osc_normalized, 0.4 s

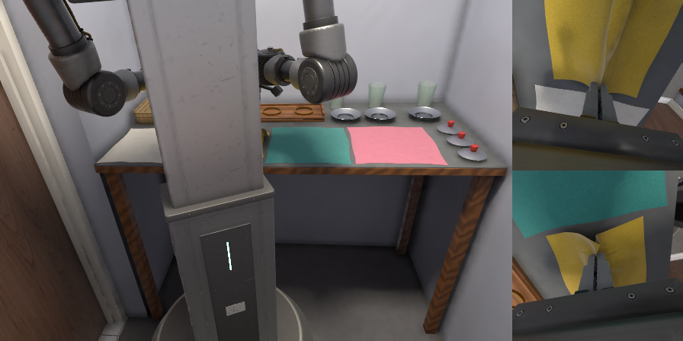R 261 -202 55, 2 -1 -100, -90 42 -2, 2. L 337 -38 54, 3 -1 -100, -90 43 -3, 2. Base. Camera -692 89 511, 82 -25 -52, -32 -95 -5

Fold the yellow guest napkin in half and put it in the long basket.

[0.053, -0.008, 0.222, -0.035, -0.099, 0.002, 1.00, 0.049, -0.007, 0.223, -0.038, -0.087, 0.006, 0.90, 0.000, 0.000, 0.000]
